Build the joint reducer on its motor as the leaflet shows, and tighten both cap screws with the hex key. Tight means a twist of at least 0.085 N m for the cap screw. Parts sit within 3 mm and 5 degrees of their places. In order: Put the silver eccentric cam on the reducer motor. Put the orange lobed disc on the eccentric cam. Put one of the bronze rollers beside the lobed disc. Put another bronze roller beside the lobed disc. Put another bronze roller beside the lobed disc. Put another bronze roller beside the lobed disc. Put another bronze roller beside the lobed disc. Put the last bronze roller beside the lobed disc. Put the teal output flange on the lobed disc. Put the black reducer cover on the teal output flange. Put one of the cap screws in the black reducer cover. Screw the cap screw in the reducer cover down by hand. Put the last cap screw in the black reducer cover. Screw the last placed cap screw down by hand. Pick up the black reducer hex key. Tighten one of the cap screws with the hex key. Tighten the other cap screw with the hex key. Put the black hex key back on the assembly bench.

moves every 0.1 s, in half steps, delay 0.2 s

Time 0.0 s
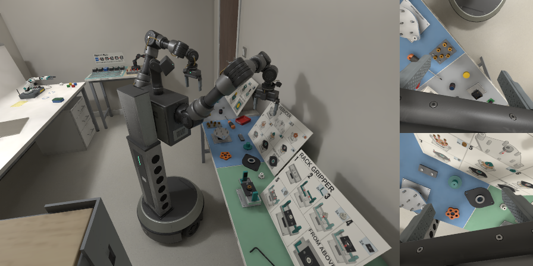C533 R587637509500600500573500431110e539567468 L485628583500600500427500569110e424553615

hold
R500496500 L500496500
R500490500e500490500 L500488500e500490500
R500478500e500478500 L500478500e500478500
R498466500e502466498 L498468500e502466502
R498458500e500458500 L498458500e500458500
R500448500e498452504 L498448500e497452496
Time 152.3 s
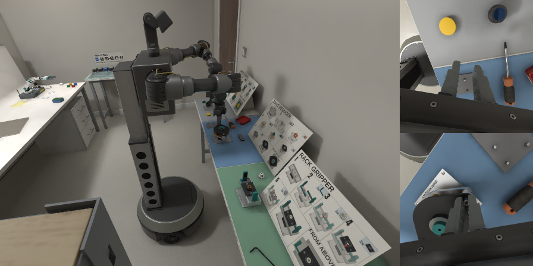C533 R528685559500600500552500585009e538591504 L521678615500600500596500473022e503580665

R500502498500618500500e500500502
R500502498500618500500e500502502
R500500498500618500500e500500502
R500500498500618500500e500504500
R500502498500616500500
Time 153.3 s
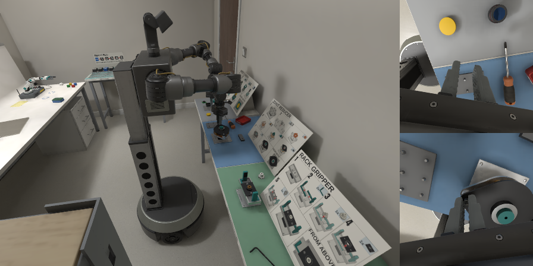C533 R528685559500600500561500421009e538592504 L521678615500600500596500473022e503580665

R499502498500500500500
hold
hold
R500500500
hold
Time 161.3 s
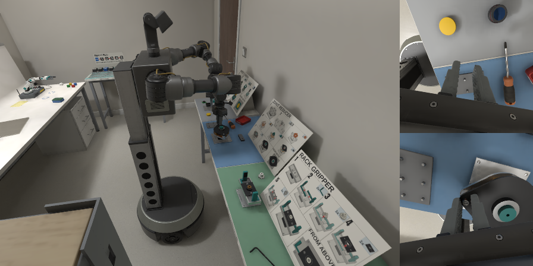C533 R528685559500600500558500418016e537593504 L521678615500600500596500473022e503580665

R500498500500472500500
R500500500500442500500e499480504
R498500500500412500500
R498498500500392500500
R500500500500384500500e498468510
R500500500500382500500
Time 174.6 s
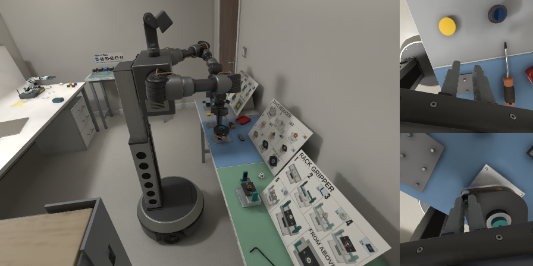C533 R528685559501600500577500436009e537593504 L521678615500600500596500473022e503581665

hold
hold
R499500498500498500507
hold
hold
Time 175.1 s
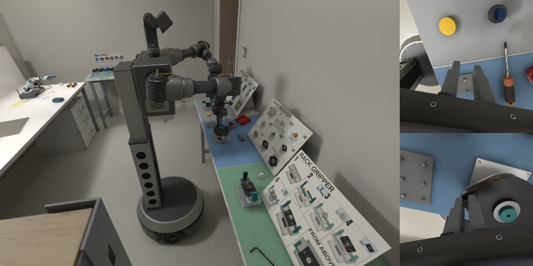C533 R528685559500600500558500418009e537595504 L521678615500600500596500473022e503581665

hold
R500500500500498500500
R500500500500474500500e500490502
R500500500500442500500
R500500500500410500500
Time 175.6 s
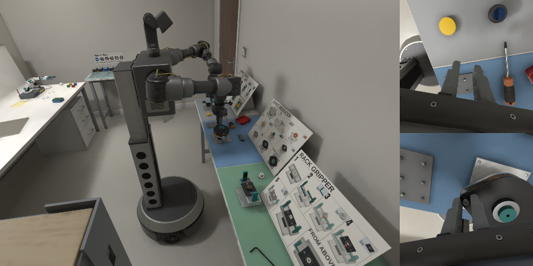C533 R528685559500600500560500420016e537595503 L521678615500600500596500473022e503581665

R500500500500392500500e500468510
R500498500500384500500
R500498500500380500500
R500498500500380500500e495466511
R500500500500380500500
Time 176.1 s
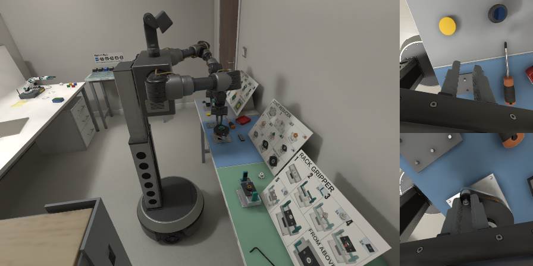C533 R528685559500600500600500492016e537589506 L521678615500600500596500473022e503581665

R500500500500382500500
R498500500500382500500
R498500500500382500500e499486506
R500498500500380500500e500500500
R500500498500380500500e503502497
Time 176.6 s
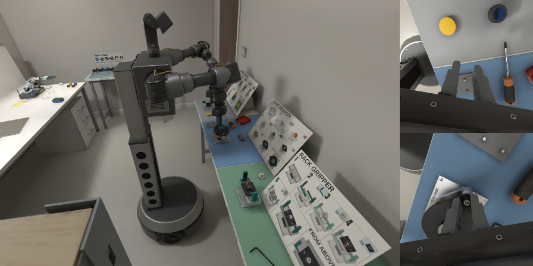C533 R528685559500600500557500582016e536581509 L521678615500600500596500473022e502581665

R500500498500382500500e502500499
R500500500500382500500e502502499
R500498502500382500500e502498500
R500500500500382500500e502502499
R500500500500380500500e502502499
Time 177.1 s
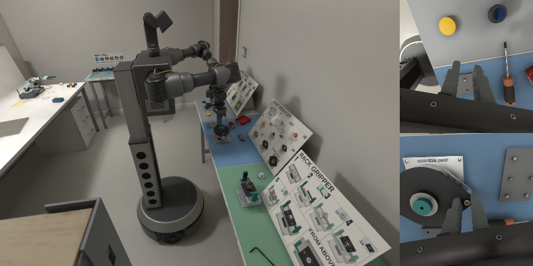C533 R528685559500600500448500585016e536581509 L521678615500600500596500473022e503581665

R500502498500382500500e502500499
R500500500500382500500e502500500
R500498500500380500500e500498500
R498500500500380500500e500500500
R500500500500382500500e500496502
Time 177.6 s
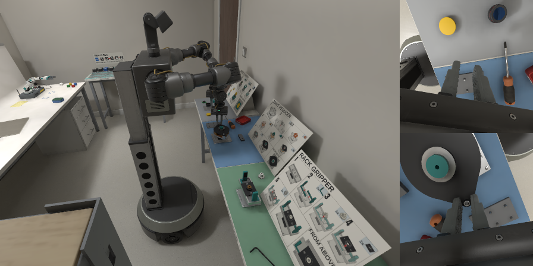C533 R528685559500600500400500507016e536581509 L521678615500600500596500473022e503580665

R500500500500382500500e502498500
R500500500500382500500e500502500 Le500502498
R500500500500382500500e502500499
R500498498500392500500
R500500498500408500492
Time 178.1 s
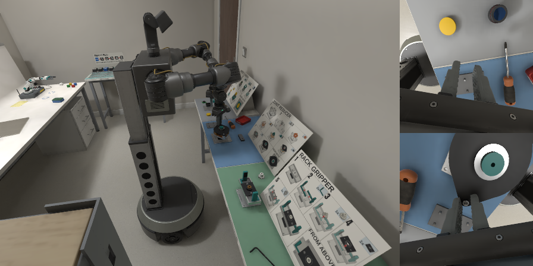C533 R528685559500600500444500417016e536581509 L521678615500600500596500473022e503581665

R498500500500442500500
R500500500500474500500
hold
R500500498498502500500
R500500498500528500500
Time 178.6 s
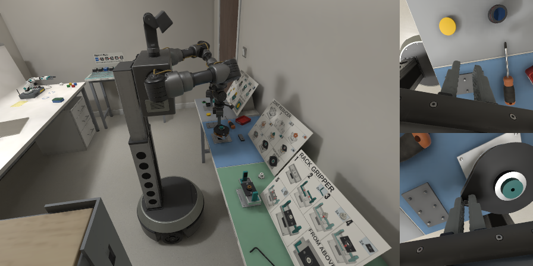C533 R528685559500600500496500400009e535578511 L521678615500600500596500473022e502581665

R500500498500560500500
R500500498500590500500
R500500498500608500500
R500500498500616500500
R500500498500618500500
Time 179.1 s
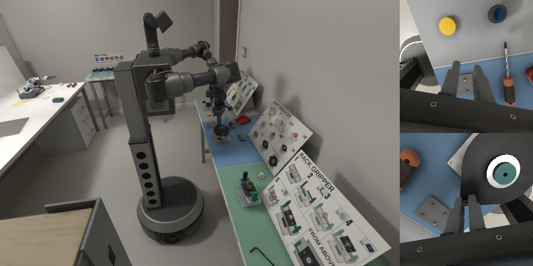C533 R528685559500600500452500412009e536581509 L521678615500600500596500473022e502581665

R500500498500618500500
R499500498500620500500
R499500498500618500500
R499500498500618500500e500524490
R499500498500620500500e500508498
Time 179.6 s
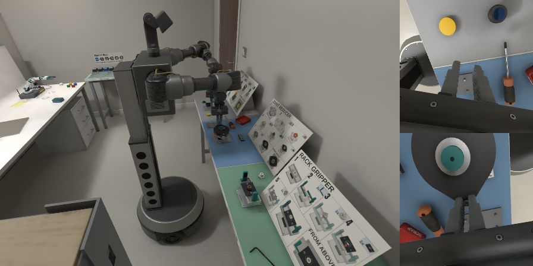C533 R528685559500600500400500497009e537589505 L521678615500600500596500473022e502581665

R500500498500620500500e500502500
R500500498500618500500e500502498
R500500498500618500500e500494502
R500500498500618500500e500498502
R500500498500620500500e500498500
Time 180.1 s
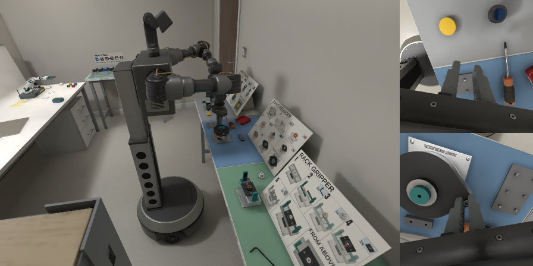C533 R528685559500600500448500585009e538593504 L521678615500600500596500473022e503580665

R500500498500620500500e500502500
R500500498500618500500e500498502
R500500498500618500500e500500502
R500500498498618500500e499498506
R501500496498620501500e500502502
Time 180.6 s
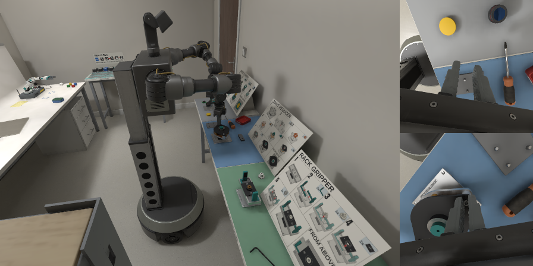C533 R528685559500600501548499588009e538593504 L521678615500600500596500473022e503581665

R501500496500618500500e500498498
R501500496500618500500e500500498
R500500498500618500500e500496502
R499500498500620500500e500502502
R499500498500618500500e500496500
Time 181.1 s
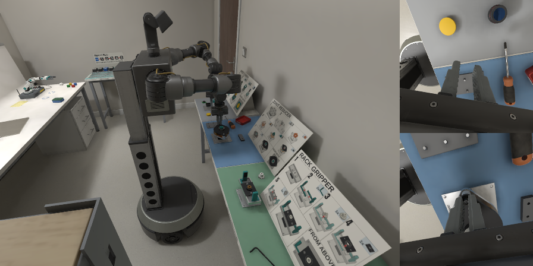C533 R528685559500600500600500503009e538593504 L521678615500600500596500473022e503581665

R499500498500608502500e500502500
R499500498500592502500
R499500498498560500500
hold
R499500498500504500500
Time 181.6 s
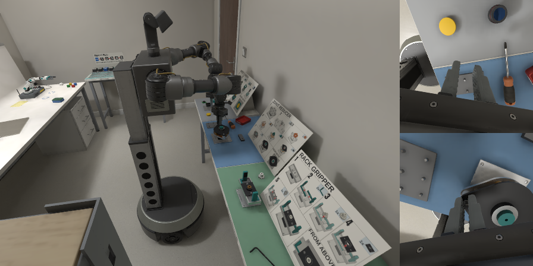C533 R528685559500600500562500422009e538594504 L521678615500600500596500473022e503581665

hold
hold
R499500498500498500507
hold
hold
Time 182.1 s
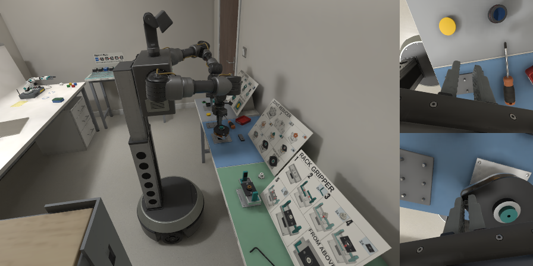C533 R528685559500600500558500418009e537595504 L521678615500600500596500473022e503581665

R500500500
hold
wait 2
R500480500 L498480500
R500454498e506458501 L493456496
R499422494e507422498 L473438491e490454506
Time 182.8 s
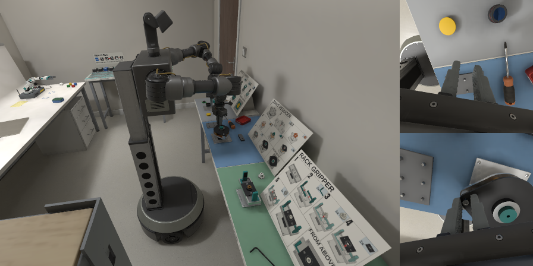C533 R528686559500600500558500419016e538595504 L521678615500600500596500473022e503581665

R500404482e509392488 L452432486e488450505
R502406449e513394456 L451442488e492454500
R505424413e520420418 L464458489
R509456387500500502500e525458391 L483480494
R512482373e521480382 L497492495
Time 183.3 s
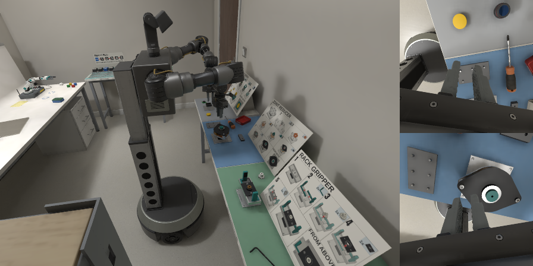C533 R528667555501600500558500419016e540575500 L514664613501600500596499473022e500571666

R513496369e513474380
R511498369e502466383
R509498368e495474377
R507498368
R509498368
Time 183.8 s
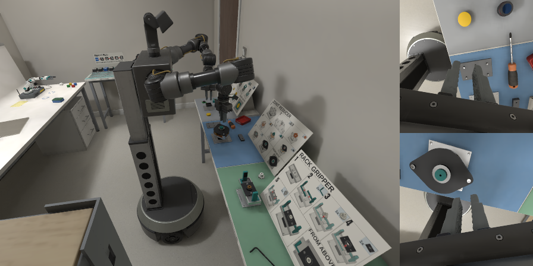C533 R531661524501600500558500419016e543566471 L512662612500600500596500473022e500568666

R511500369
R511502369
R509502370e449500370
R508500372
R509500370
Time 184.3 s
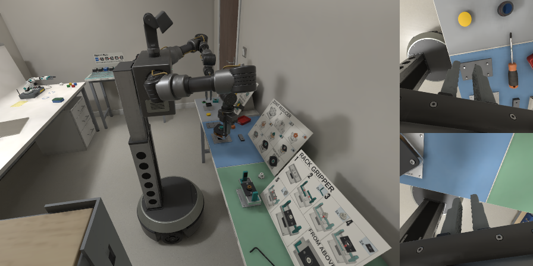C533 R533661490500600500558500419016e537565436 L512662612500600500596500473022e500568666

R511502371
R511504371
R509504379e418510412
R508502393
R505500419
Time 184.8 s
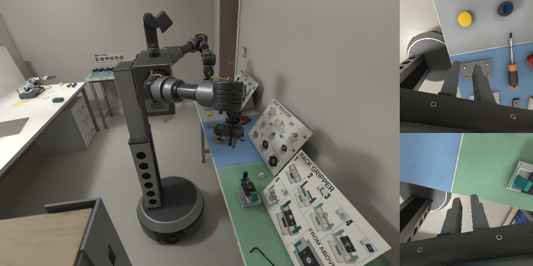C533 R536661458500600501558500419016e518568405 L512662612500600500596500473022e500568666

R503500445
R502500474
hold
hold
hold
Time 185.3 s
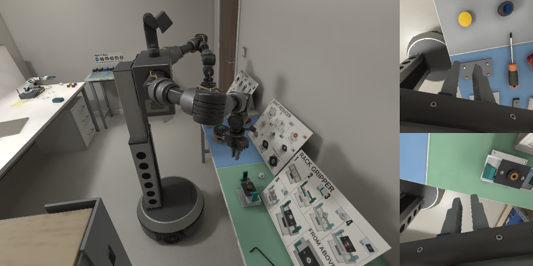C533 R537662439500600500558500419016e505570393 L511662612500600500596500473022e500568666

hold
B500500498
B500500494
B500500486
B500500478
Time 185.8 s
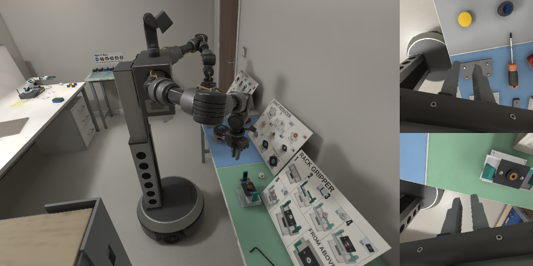C533 R537662439500600500558500419016e505570393 L512662612500600500596500473022e500568666

R498500498 L500500498 B500500471
R499500496 B500500464
B500500457
B500500451
L500500498 B500500446
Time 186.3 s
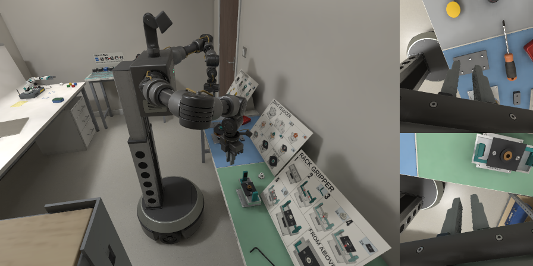C533 R528662429500600500551500414016e493570386 L518662604500600500594500465022e511568659

R498500500 B500500439
B500500434
R498500498 B500500429
B500500426
R498500500500502500500 B500500422
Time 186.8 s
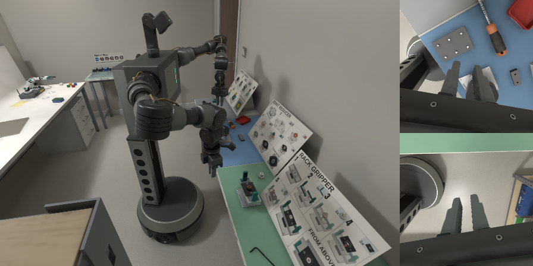C533 R504662410500600500532500405016e460570375 L532662583500600500584500446022e536568638

B500500420
B500500418
B500500416
B500500414
L499498498 B500500415
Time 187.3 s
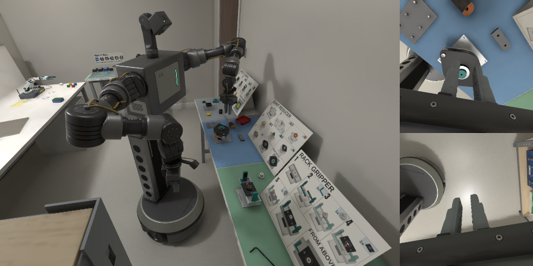C533 R466662392500600500502500400016e414570372 L542662550500600500565500424022e562568601

B500500414
B500500416
B500500418
R500498500 B500500420
B500500422
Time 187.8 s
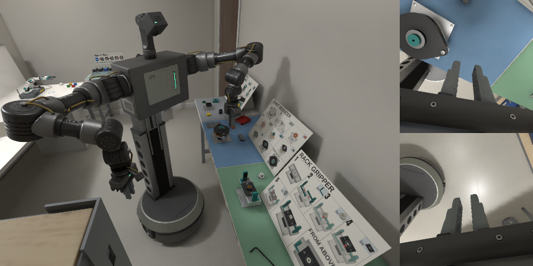C533 R420662387500600500471500404016e364570383 L542662512500600500538500408022e577568555

B500500427
L500500503 B500500431
B500500435
B500500441
R502500501 B500500447
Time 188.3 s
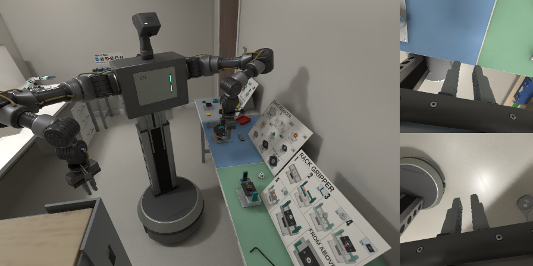C533 R380662394500600500445500416016e325570406 L532662481500600500511500401022e578568511

B500500453
L502500501 B500500459
B500500466
B500500474
R503498499 B500500481
